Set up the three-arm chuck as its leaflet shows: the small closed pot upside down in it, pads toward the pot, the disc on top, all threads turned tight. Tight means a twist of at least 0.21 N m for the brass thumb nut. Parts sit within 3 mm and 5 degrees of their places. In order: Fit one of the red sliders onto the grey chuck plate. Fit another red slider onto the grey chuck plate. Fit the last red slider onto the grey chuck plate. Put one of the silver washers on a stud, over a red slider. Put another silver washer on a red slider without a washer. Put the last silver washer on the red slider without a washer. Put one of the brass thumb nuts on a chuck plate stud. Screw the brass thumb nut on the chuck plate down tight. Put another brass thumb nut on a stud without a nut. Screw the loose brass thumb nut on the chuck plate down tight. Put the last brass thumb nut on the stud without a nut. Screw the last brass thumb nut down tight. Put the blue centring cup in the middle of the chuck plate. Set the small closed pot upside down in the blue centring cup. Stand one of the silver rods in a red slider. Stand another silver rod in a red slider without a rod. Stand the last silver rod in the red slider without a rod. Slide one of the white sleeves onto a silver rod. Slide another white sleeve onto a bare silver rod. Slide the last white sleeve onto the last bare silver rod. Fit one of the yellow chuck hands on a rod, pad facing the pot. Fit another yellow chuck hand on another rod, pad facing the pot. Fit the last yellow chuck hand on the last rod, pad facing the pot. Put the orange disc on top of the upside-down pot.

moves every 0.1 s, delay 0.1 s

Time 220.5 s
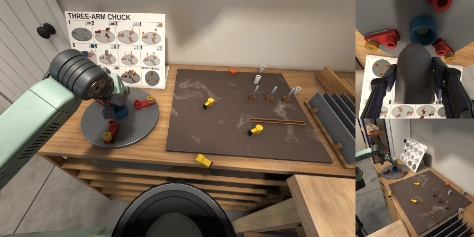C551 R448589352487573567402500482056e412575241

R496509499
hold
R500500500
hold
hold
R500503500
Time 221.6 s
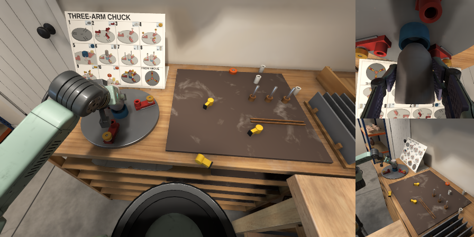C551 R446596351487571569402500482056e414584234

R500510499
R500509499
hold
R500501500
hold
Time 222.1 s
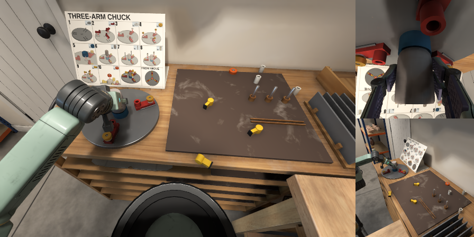C551 R446600351487571570402500482056e414587233

hold
R500501500500500500514
hold
hold
hold
hold
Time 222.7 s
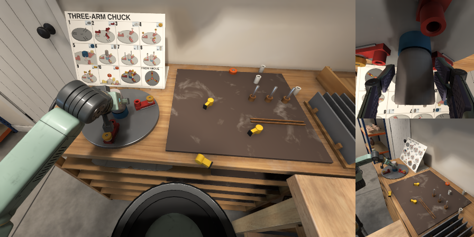C551 R446600351487571570402500482070e414587233

hold
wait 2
R500488500
R500474500
R500462500e497478509
R504456501499501500460
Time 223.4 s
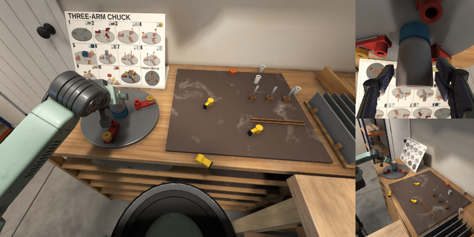C551 R446593351487571570402500482070e414583234

R517460503498501500460
R531470506497500499460
R543484508495500499464
R550497508493500499500
R554503508493500499500
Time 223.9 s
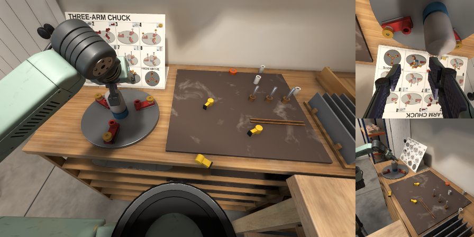C551 R461578354488575565402500483043e413566248

R554504508492500498500
R553503508491500498500
R554503509491500498500
R554503509491501498500
R554504508490501498500
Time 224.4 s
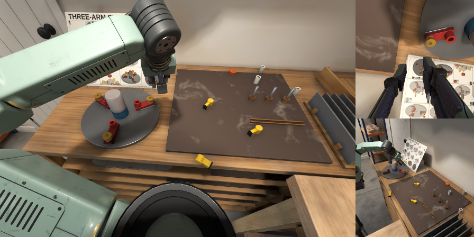C551 R490579359490585552402500482028e421547275

R554503508490500498500e533491556
R552503508491500498500e534504557
R553503508491500498500e538501551
R554503508490500498500
R554503508490500498500
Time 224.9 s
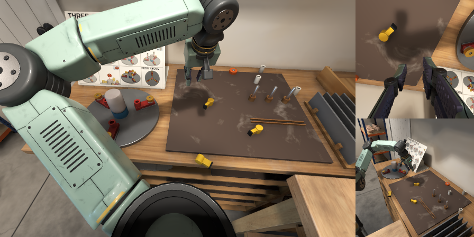C551 R522581364493594533402499482028e444540309

R552503508491501498500
R552503508492501498500
R552503508492500498500
R553503508491500497500
R553503509492500497500
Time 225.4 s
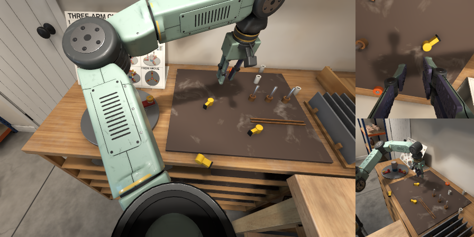C551 R548582368496598518402499482028e465539324

R554503509492500498500
R553503508492500498500
R549506508493500498500
R544510508495500498500
R529514505497500499500
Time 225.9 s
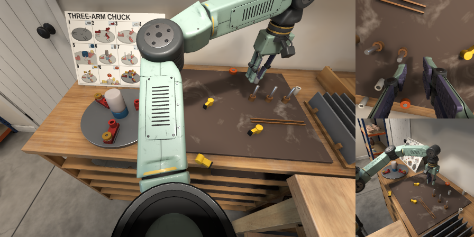C551 R577584372499600502402499482028e494543334

R513515503499500499500
R504510502
hold
hold
hold
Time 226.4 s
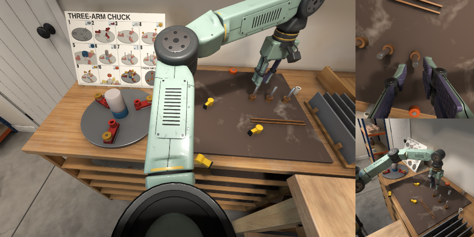C551 R582589373500600500402500482028e503546336

R500507501
R500515501
R500520501
R500520500
R500516500
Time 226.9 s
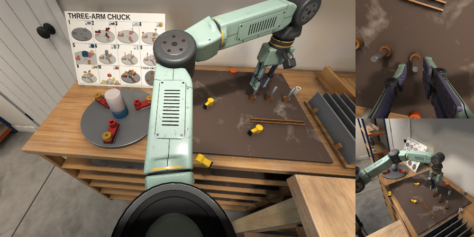C551 R582596374500600500402500482028e502549336

R500511500
R499506500
hold
hold
R500500500500500500472
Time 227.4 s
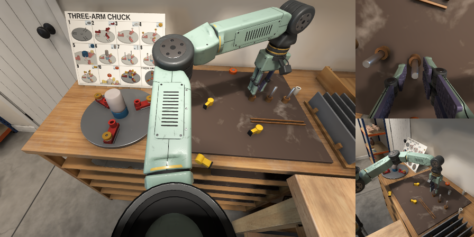C551 R582600374500600500402500482028e500551337

hold
hold
hold
hold
hold
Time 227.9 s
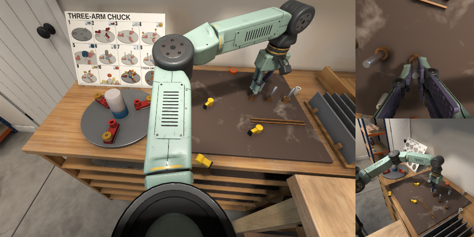C551 R582600374500600500402500482010e500551337

hold
hold
hold
hold
R500488500
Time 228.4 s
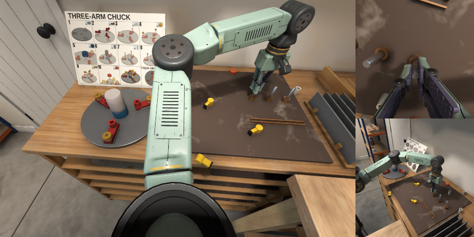C551 R582600374500600500402500482009e500551337

R498475500
R487466498
R474466497500499500500
R461477496500498500500
R452490495499497500500
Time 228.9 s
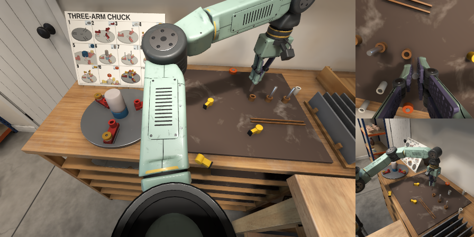C551 R575586373501600501402501481009e496545335

R447496495499497500500
R446497495499497501500
R447497495499496501500
R447497494499496501500
R446498494499497500500
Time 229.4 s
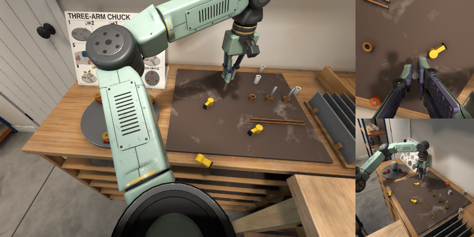C551 R543583369500600500403500474009e466543326

R446498495500497500500
R447498495500496501500
R447498495499496501500
R446498495499496500500
R447498495499496500500
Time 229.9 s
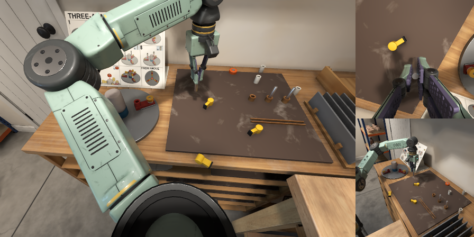C551 R517582367500600500405501468009e449545316

R447497494500496501500
R446497494500496501500
R447497495500497500500e475500469
R448498495499497500500e480489465
R447497494499497501500e482490465
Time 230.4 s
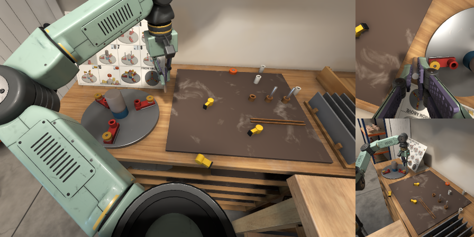C551 R488581363501600500407501462009e433548300

R447498494500497501500e483499470
R454505496500497501500e485507476
R463514497
R476518498
R490517499e495502491
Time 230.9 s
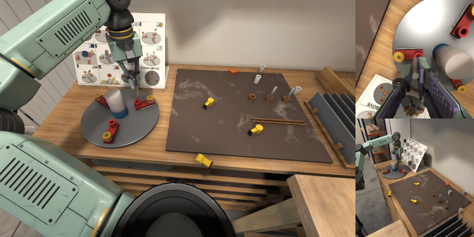C551 R464584361500600500409500458009e424548285

R498511500e498497494
Re500497498
hold
hold
R500503500
R500506500
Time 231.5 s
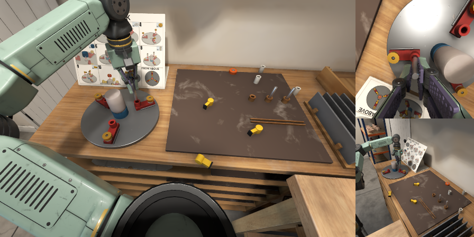C551 R462588361500600500409500458009e423549283

R500508500
R500508500
R501511500
R501513500
R500512500
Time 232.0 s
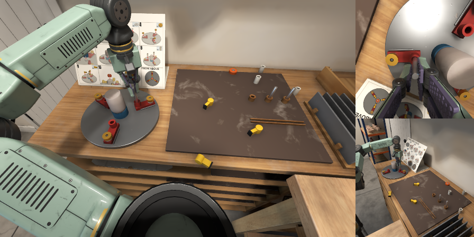C551 R463592361500600500409500458009e422551283

R500508499
R500504500
hold
hold
R500500500500500500513
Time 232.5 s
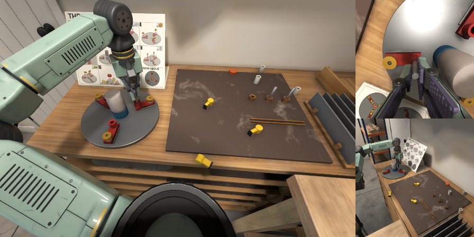C551 R463596361500600500409500458009e421553282

hold
hold
hold
hold
hold
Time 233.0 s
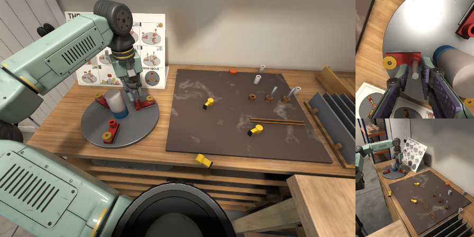C551 R462596361500600500409500458022e421553282

R500489500
R502477500500500500506
R507465500
R515462501
R529473503
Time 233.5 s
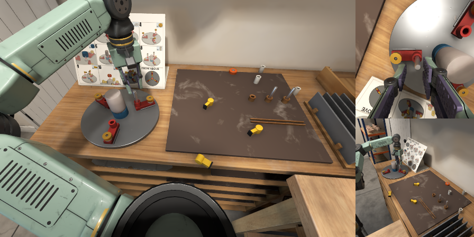C551 R465585361500600500409500458028e423548283

R543487504
R549497504
R550501504
R552502504500500499500e520491524
R553502504
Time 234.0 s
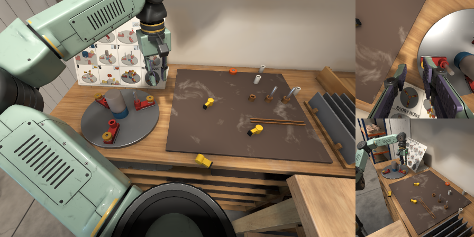C551 R489580363499600500409499458028e432542294

R552502504
R552502504
R550502504
R552502504
R552502504e532506531
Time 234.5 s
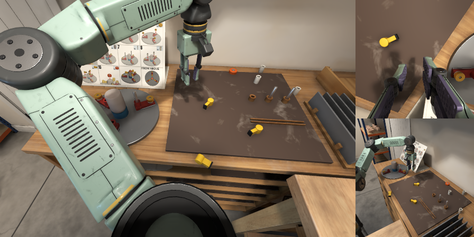C551 R517581365500600500409499458028e446538309

R551502504e534509530
R551502505e536504525
R551502504
R552501504
R551502504
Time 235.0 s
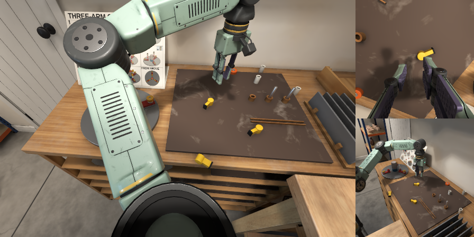C551 R545582368500600499409499458028e465539324

R551502504
R552502504
R551502504
R551502504
R552502505
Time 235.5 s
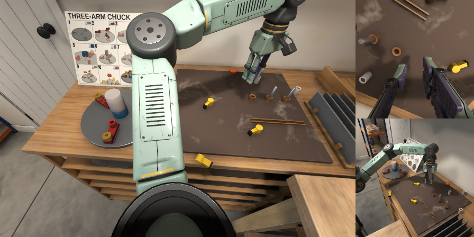C551 R573583370499600499409499458028e490539332

R551502505
R547506504
R541510504
R527513503
R514514502
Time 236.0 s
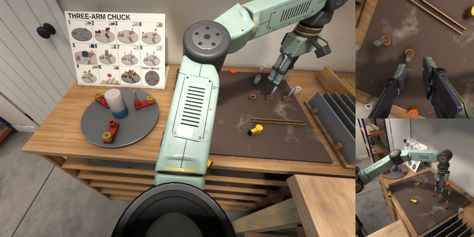C551 R598586372499600499409499458028e517543333

R504510501
hold
hold
hold
R499507500
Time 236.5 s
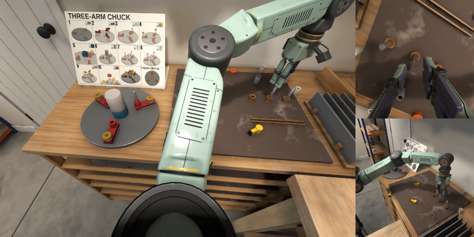C551 R600590372500600500409500458028e520545333

R499514500
R500519501
R500520500
R500516500
R500511500
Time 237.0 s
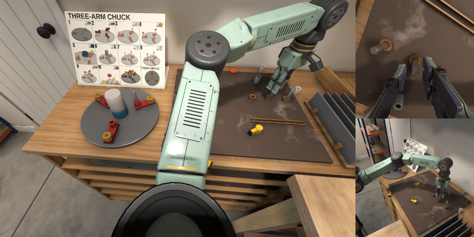C551 R600598372500600500409500458028e519548335

R500506500
hold
hold
R500500500500500500472
hold
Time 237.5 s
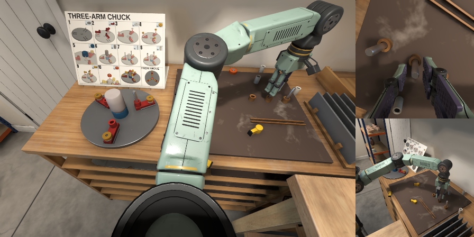C551 R600600373500600500409500458028e518550335

hold
hold
hold
hold
hold
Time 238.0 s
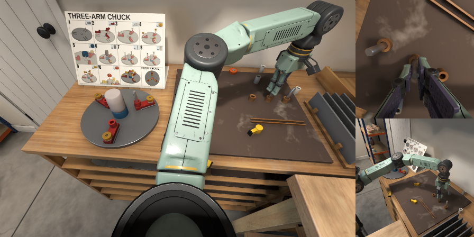C551 R600600373500600500409500458010e518550335

hold
hold
hold
R500487500
R498474499
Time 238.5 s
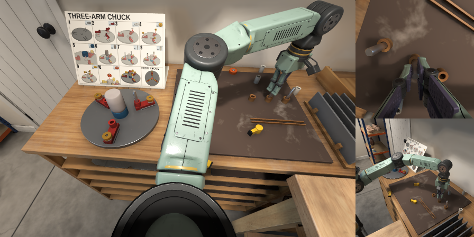C551 R600600373500600500409500458009e518550335

R487466496
R473466494
R459477491
R450490488e447487498
R447497488e444490495
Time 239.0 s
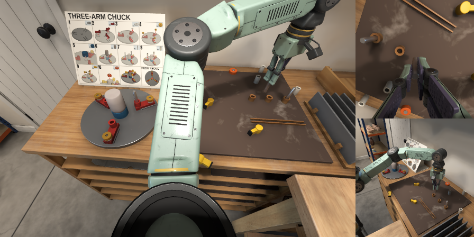C551 R586585369500600501409501458009e508542334

R446498488
R447498487
R447498487
R446498487
R446498488
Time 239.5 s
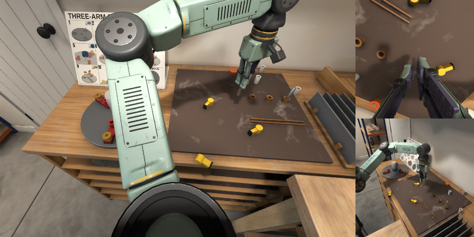C551 R558584362501600501409501458009e478538328

R446498488
R446498487
R445499487
R446499488
R446498488e461505468
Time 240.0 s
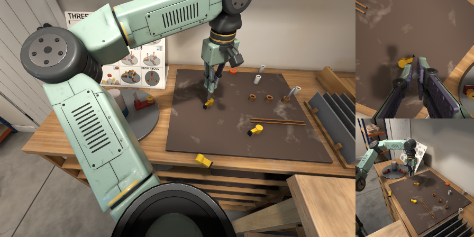C551 R528583355501600501409501458009e452540316

R447498488
R447498487
R447498488
R446498488
R447498488e475502458
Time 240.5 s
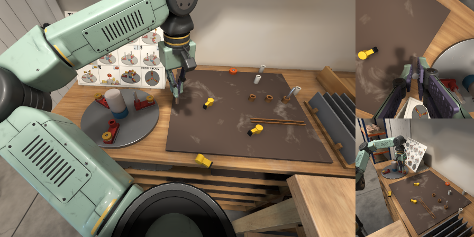C551 R497581347501600500409501458009e429546293

R445498487e478495452
R446498487e481501456
R447498487e485501457
R448498488e490496457
R448498488e491501461
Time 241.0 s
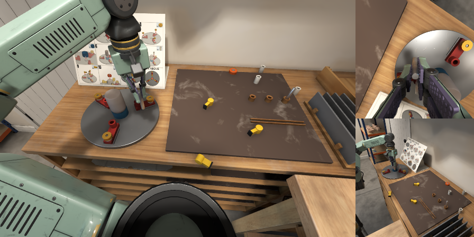C551 R471580341501600500409501458009e420546273

R448499488e494500463
R454507490e497497466
R462515491e497503474
R477519495
R491518498
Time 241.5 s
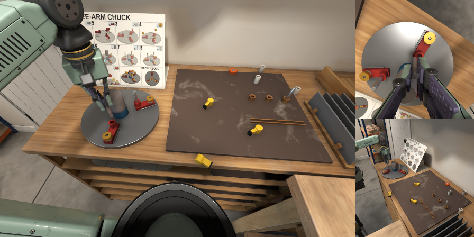C551 R446584335501600500409501458009e417547254

R498511500
hold
R500500500
hold
R500501500
R500503499
R500506499
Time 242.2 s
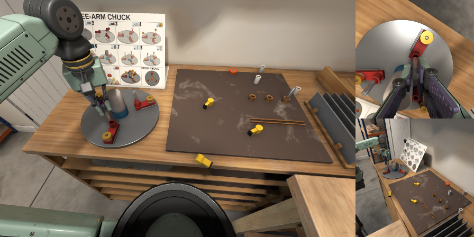C551 R445588335500600500409500458009e416550252

R500508500
R500508500
R500510499
R500512499
R500512499
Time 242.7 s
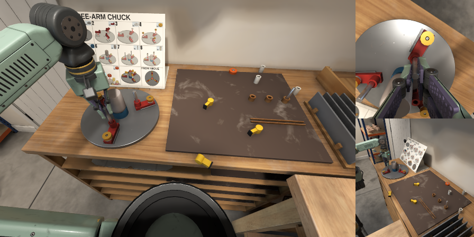C551 R445592335500600500409500458009e415552252

R500510499
hold
hold
hold
R500500500499500500513
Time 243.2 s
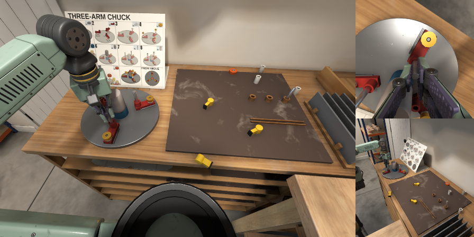C551 R445596334500600501409500458009e415554251

hold
hold
R500500500
hold
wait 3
R500488500
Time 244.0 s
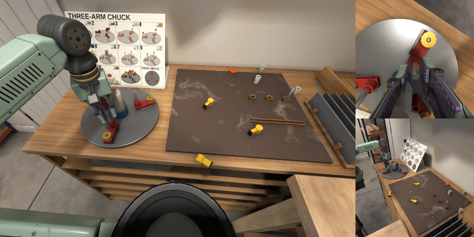C551 R445596334500600500409500458022e415554252

R501475500500500500506
R506464501
R514461503
R530472506
R544486509e509480521
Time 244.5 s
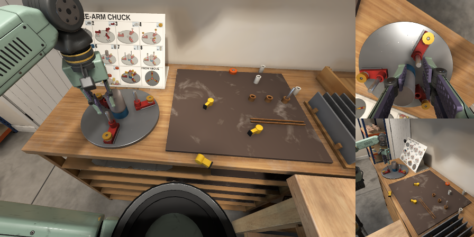C551 R448583335500600500409500458028e417547254

R551497511500500500500
R551501511
R551502510
R552502511
R552502511e513499540
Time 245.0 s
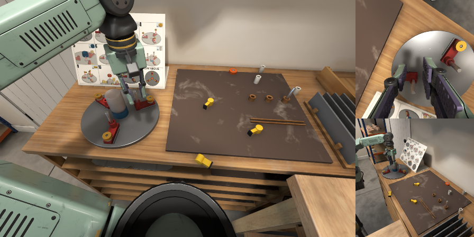C551 R474579341499600500409499458028e423538269

R553502511e516500543
R552502511e518503544
R551502510e521505545
R552503511
R551502511e528502540
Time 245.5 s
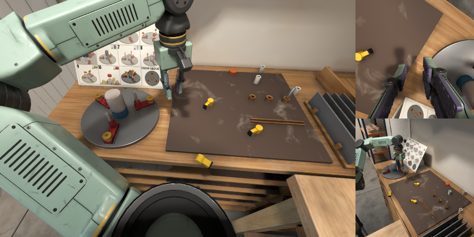C551 R502580347499600500409499458028e433538293

R552501510e531507542
R552502511
R552502511
R552501510
R551501511e541508532
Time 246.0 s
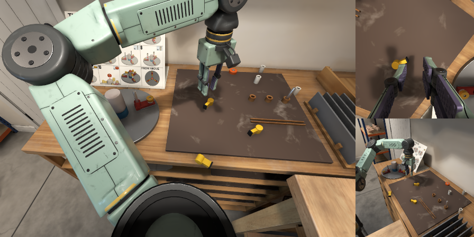C551 R530581353499600499409499458028e451537314

R551502511e542512531
R551503511
R551502510
R551501510
R552501511
